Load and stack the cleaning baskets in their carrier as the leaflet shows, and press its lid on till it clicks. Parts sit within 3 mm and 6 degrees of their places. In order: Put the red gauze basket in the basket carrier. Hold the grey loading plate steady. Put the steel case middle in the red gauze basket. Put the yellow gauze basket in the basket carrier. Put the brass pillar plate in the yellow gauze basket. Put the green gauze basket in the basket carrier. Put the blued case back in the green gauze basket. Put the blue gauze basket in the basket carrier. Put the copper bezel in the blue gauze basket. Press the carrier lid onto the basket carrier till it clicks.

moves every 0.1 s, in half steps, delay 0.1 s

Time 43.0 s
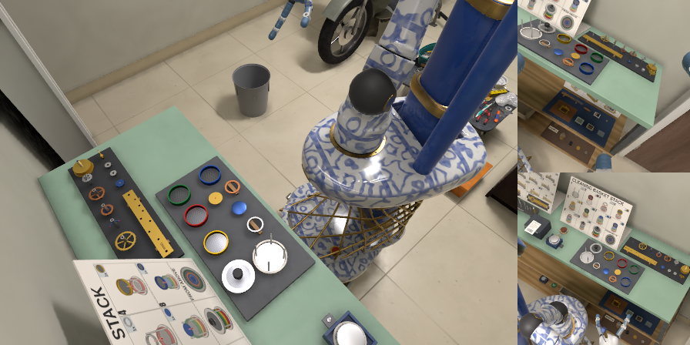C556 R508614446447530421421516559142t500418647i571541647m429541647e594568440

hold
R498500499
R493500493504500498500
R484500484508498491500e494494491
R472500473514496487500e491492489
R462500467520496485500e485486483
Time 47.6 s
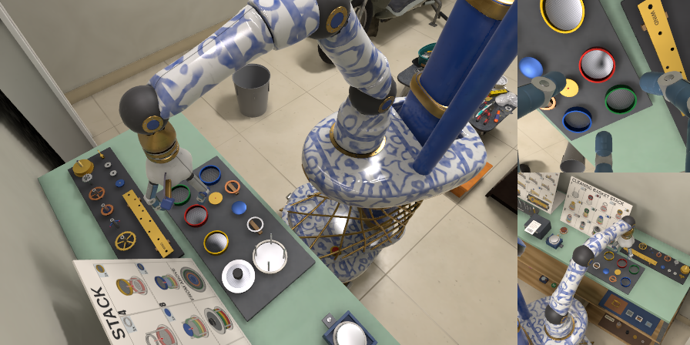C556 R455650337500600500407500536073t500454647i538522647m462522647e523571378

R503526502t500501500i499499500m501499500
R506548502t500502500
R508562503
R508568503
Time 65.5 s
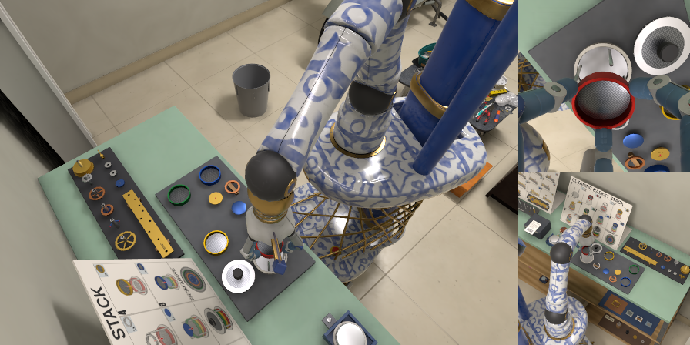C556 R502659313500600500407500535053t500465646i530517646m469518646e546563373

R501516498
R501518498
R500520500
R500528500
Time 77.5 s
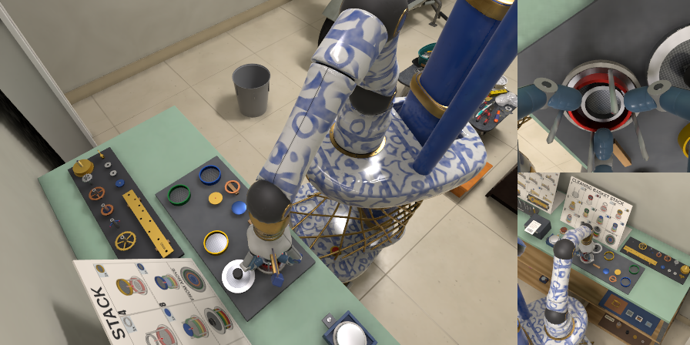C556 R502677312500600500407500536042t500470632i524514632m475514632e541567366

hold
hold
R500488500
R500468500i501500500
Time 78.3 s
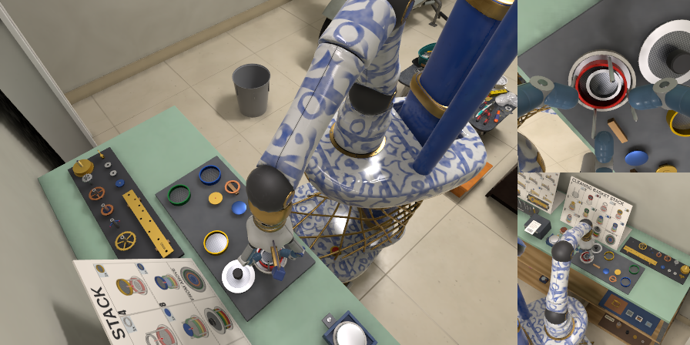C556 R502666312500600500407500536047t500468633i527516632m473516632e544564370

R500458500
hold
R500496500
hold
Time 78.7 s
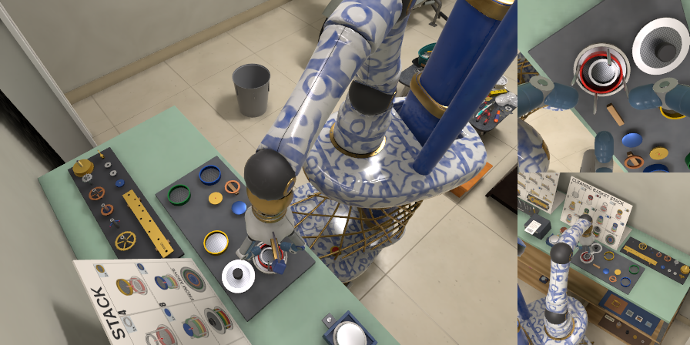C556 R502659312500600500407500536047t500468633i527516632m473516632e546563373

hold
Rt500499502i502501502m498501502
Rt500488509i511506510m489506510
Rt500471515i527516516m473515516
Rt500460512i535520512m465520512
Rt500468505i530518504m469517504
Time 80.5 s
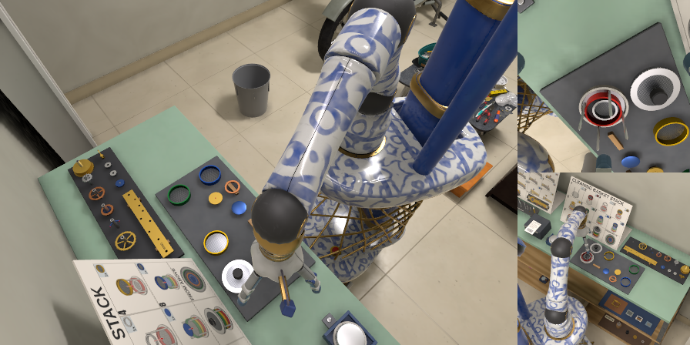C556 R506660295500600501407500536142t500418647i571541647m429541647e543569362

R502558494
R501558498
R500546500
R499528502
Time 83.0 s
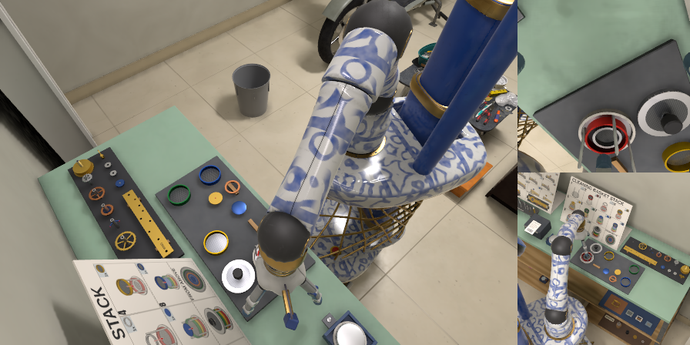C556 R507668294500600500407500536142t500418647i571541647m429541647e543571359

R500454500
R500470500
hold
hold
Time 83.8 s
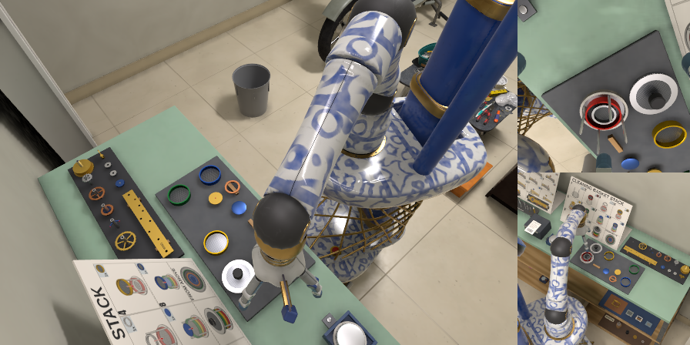C556 R504658296500600500407500536139t500422647i567539647m433539648e543568363

R448500540t500510500i491495499m508495499
R446504540t500507500i491495499m508495499
R444506542t500505500i491495500m509495500
R446508543t500505500i490494500m510495500
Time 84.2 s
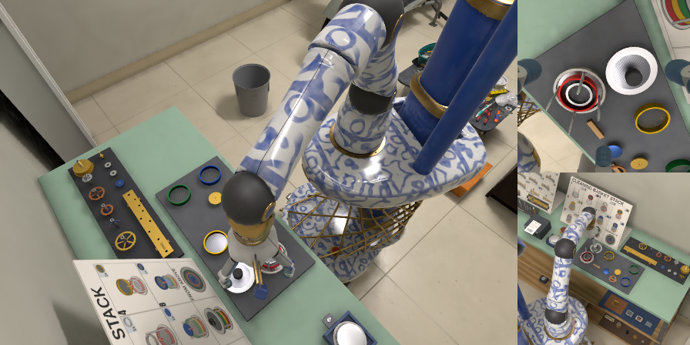C556 R494658303500600500407500536116t500433647i557533646m443533647e540568365

R446510543t500506500i489494500m510494500
R446514540t500507500i491495500m509495500
R446518540t500508500i496498500m504498500
R448522540t500508500i497498500m503498500
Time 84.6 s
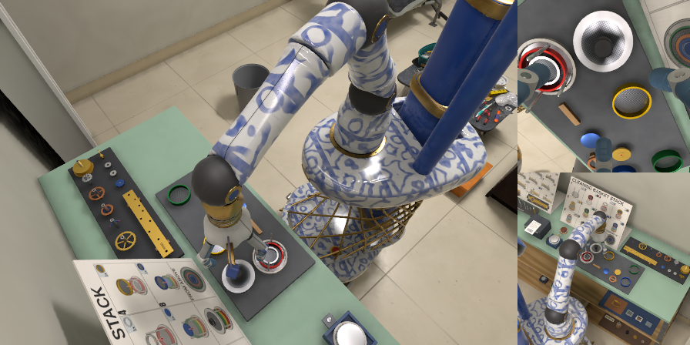C556 R482661312500600500407500536093t500441647i545526647m454526647e535569367

R449524538t500501500i499499500m501499500
R460526530t500499500i493496500m507496500
R470526523t500499500i499500500m501499500
R484518513t500504500
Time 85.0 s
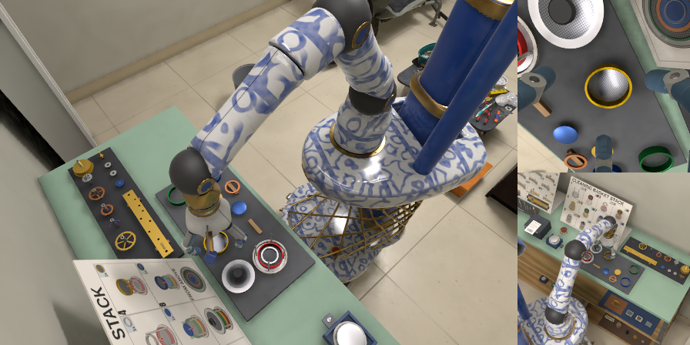C556 R472666319500600500406500535085t500444647i541524647m458524647e530571368

Rt500505500
hold
Ri496497500m504498500
Rt500502500i498498500m503499500
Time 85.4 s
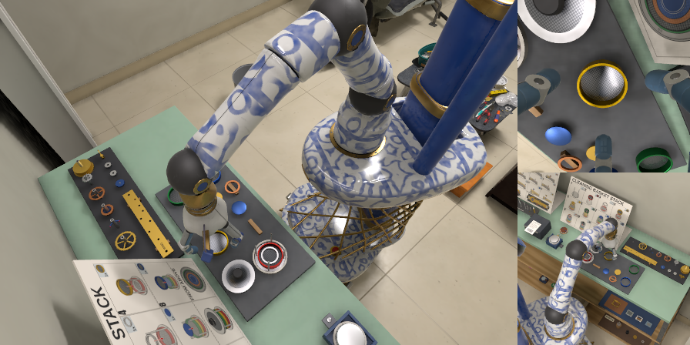C556 R471668320500600500407500536083t500449647i542525647m457524647e528572368

R500506500t500505500i496497500m504498500
R502512501i497498500m504498500
R502514501t500505500
R502514501t500502500i497499500
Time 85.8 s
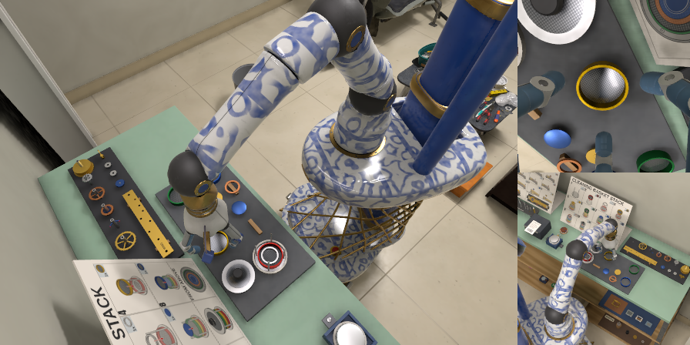C556 R471670320500600500407500536073t500454647i538522647m462522647e528573368

R500516500t500506499i493496499m507496499
R500518500t500502500i499500500m500500499
R500524500t500501500i502501500m499501500
R500530500
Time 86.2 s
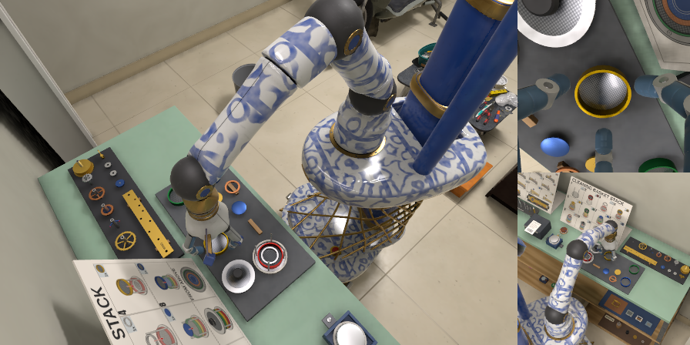C556 R471673320500600500407500536066t500458647i535520646m465520646e527573367

R500520500i502501500
Rm499500500
R499500502
hold
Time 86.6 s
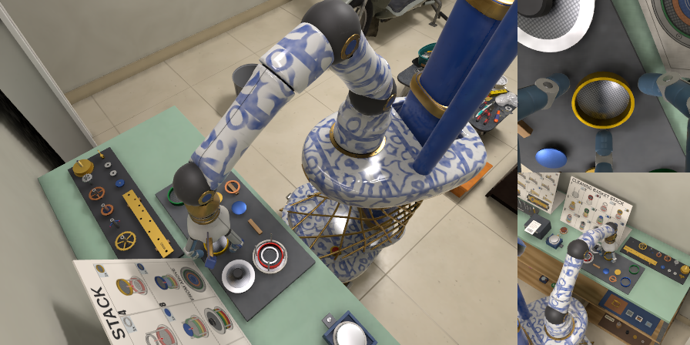C556 R471677320500600500407500536069t500457647i537522646m463522647e526575366

R500500500
hold
hold
R500498500
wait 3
Rt500506500i495497500m505497500
Rt500511500i491494500m510495500
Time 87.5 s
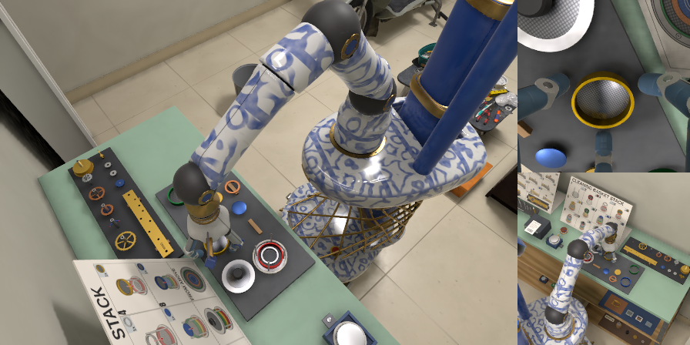C556 R471677320500600500407500536069t500458647i537521646m463521647e526575366

Rt500504499i496498499m504498499
Rt500502500i499500500m501499500
Rt500502500i498499500m502498500
Rt500507499i493496499m507496499
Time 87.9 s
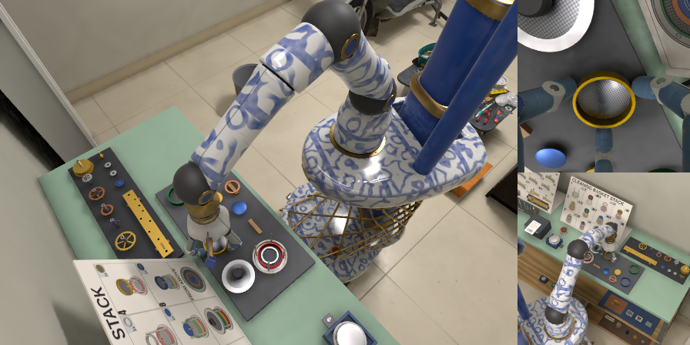C556 R471677320500600500407500536057t500464647i532519646m468518647e526575366

Rt500507498i492495498m508495498
hold
R503488499
R506468499
R518446495
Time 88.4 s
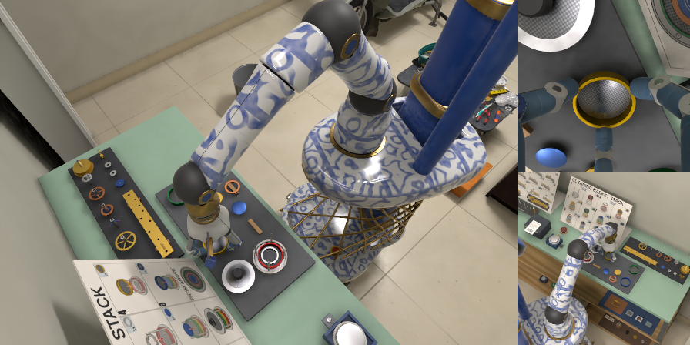C556 R471676320500600500407500536053t500466646i530518646m469518647e527574366

R538432490
R563434485
R582448479
R592466476
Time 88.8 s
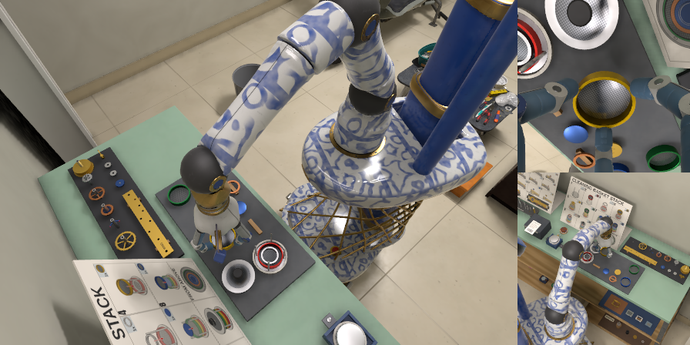C556 R481662318499600500407499536053t500466646i530518646m469518647e537567371

R593482474
R582494479
R561502486
R537504492
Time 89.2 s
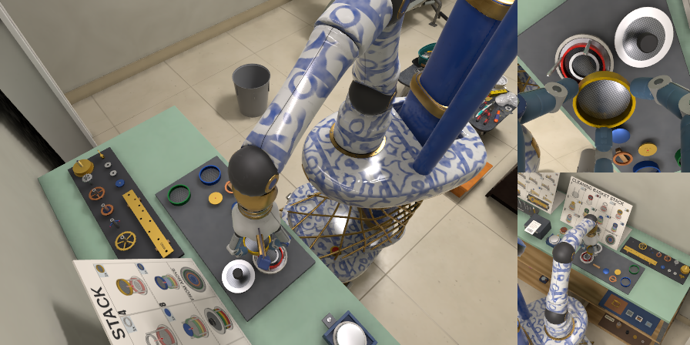C556 R498659314499600500407499536053t500466646i530518646m469518647e544563373

R515502496
hold
hold
hold
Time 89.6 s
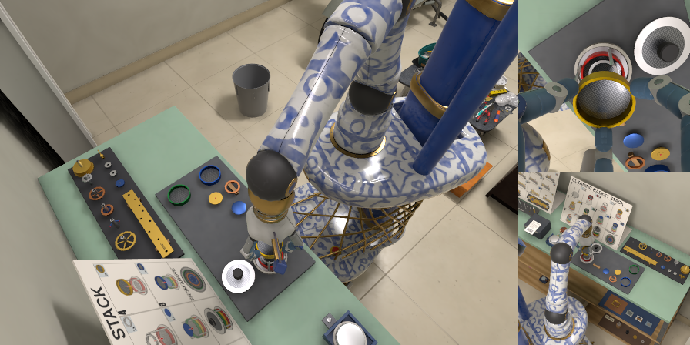C556 R503659313500600500407500536053t500466646i530518646m469518647e546563373

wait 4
R500506500
R503514499
R503518499
R502520501
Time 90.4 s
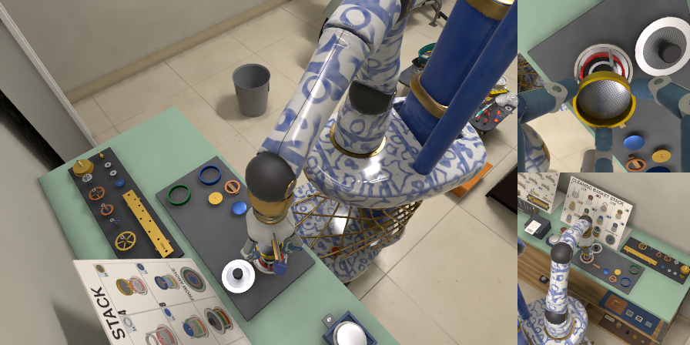C556 R503661313500600500407500536053t500466646i530518646m469518647e546563372

R500532500
R500544500
R500544500
R500534500
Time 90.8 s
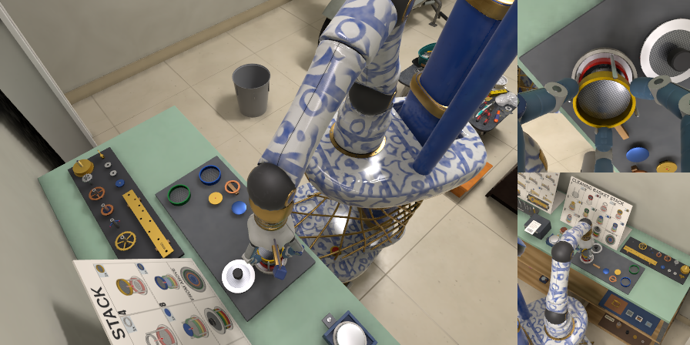C556 R503669312500600500407500536053t500466646i530518646m469518647e544565369

R500520500
hold
hold
Rt500504499i495497499m505496498
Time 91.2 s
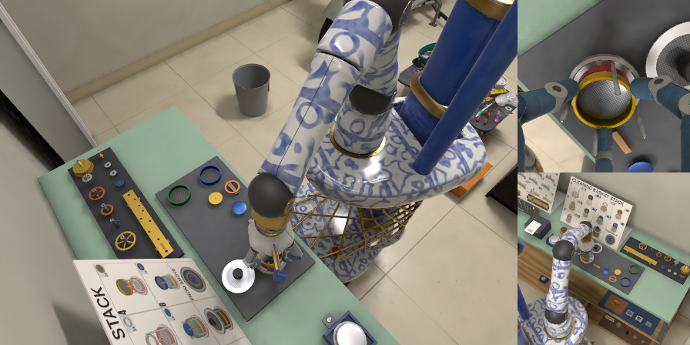C556 R503672312500600500407500536055t500465647i531518646m469518647e543566368

Rt500501500i498499500m502499500
Rt500499500i501500500m499500500
Rt500499500i501501500m499501500
Rt500498500i502501500m498501500
Rt500498500i502501500m498501500
Rt500497500i503502500m497502500
Rt500497500i502501500m498501500
Rt500497500
hold
R500498500
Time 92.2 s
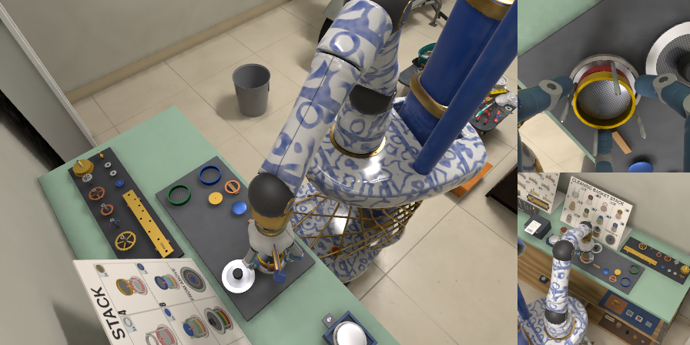C556 R503672312500600500407500536063t500460647i534520646m465520647e543566368

R500486500
R500470500
R501456503
R501450503
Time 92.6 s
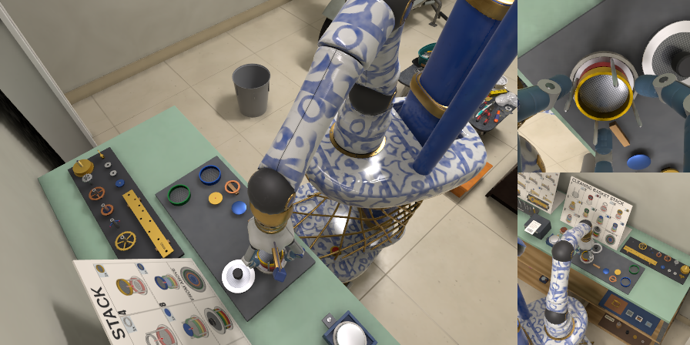C556 R503668312500600500407500536064t500460647i534520646m465520647e544565370

R500452500
R500460500
R500478500
hold
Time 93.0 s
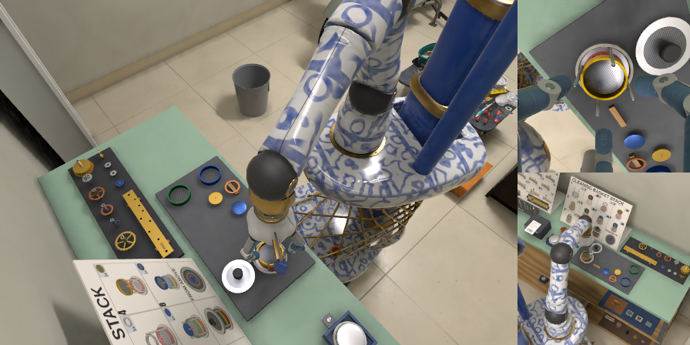C556 R503659313500600500407500536064t500460647i534520646m465520647e546563373

R500500500
hold
Ri501501500
Rt500494502i506503502m494503502
Rt500481503i517510503m483510503
Rt500469502i528516502m472516502
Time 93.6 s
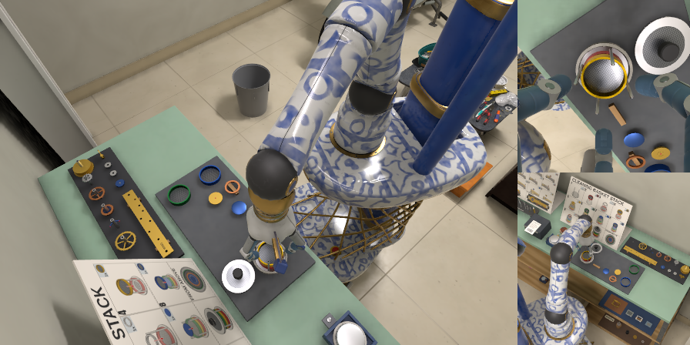C556 R503659313500600500407500536067t500458647i536521647m464521647e546562373

Rt500467498i529517498m471517498
Ri520512497m480512497
Rt500489497i510506497m490506497
Rt500496499
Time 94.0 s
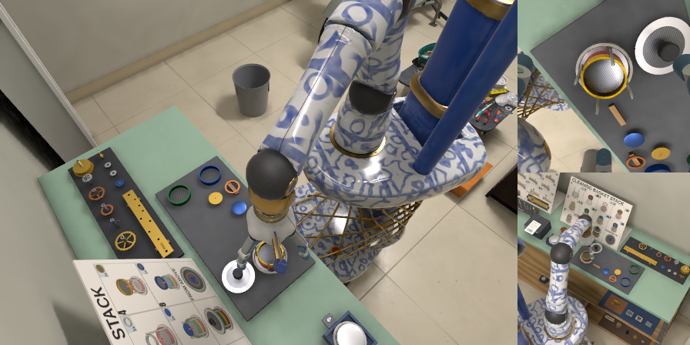C556 R503659313500600500407500536140t500422648i567539648m433539648e546562373

hold
hold
R490492510500502500500t500506500i498499500m502499500
R481484521500504500500t500512500i493496500m507496500
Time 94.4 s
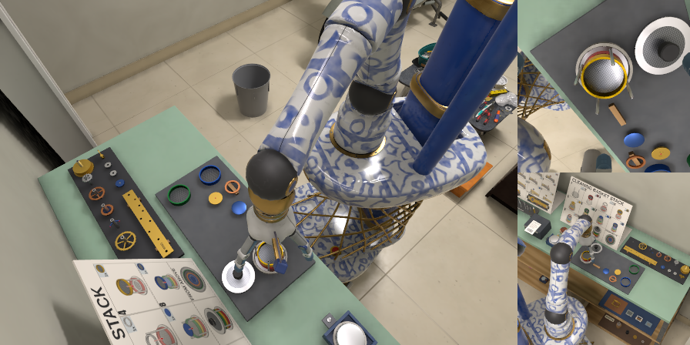C556 R503659313500600500407500536142t500417647i571541647m429541647e546562373

R472488530500508500500t500512500i490494500m510494500
R467498533500510500500t500509500i490494500m509494500
R466504535500510500500t500506500i491494500m509495500
R468506536500512500500t500505500i490494500m509495500
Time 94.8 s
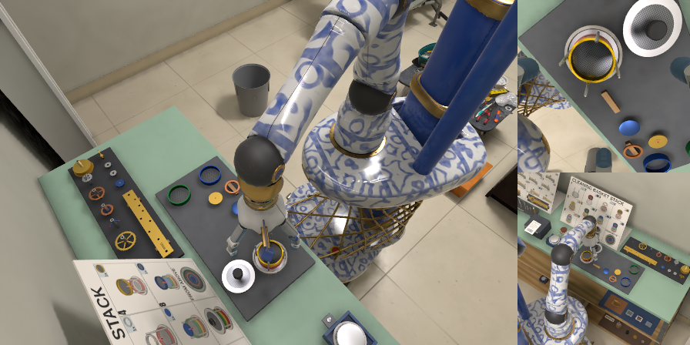C556 R497657319500600500409500541120t500432647i559534647m440534647e545562376

R468508536500514500500t500505500i490494500m509495500
R466510535500514500500t500506500i490495500m509495500
R467510533500514500500t500507500i490495500m509495500
R469512534500516500500t500508500i490494500m509495500
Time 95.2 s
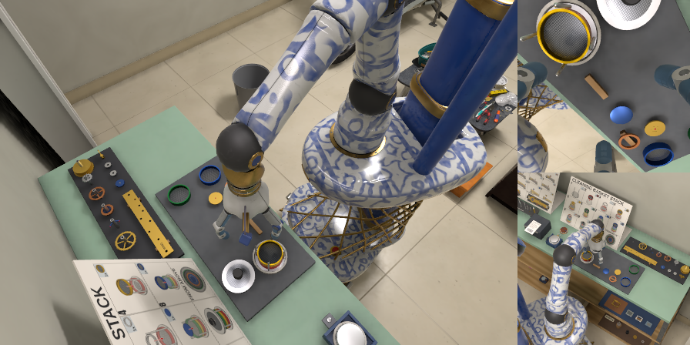C556 R491659325500600500413500549101t500438647i549528647m450529647e544562377

R469512534502516501500t500508500i490494497m510494499
R468514536502516501500t500508500i490494492m510494495
R467514533500514500500t500508500i490494489m510494491
R467514533500514500500t500508499m511494487
